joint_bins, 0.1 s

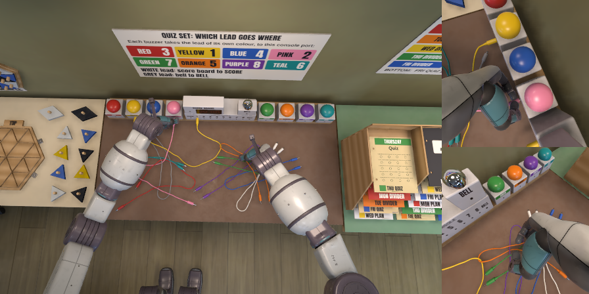R joints 105 60 -102 91 78 -60 107, 769 -369 93, 2 57 -82, 40 -75 -52, 10, tips 24 37 133, 26 80 136, 9 54 92. L joints 72 4 -38 59 29 -84 129, 925 -38 45, 30 -67 -68, -5 -73 69, 0, tips 25 -44 133, 27 -68 137, 9 -56 78. Torso joints 493. Base. Camera 550 -255 1236, 22 0 -98, 2 -100 1

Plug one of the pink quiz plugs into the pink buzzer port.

128 128 128 128 128 128 128 22 128 128 128 128 128 128 128 128 128 128 128 128 127 128 128 128 0 128 128 128 128 128 128 128 128 128 128 128 128 128
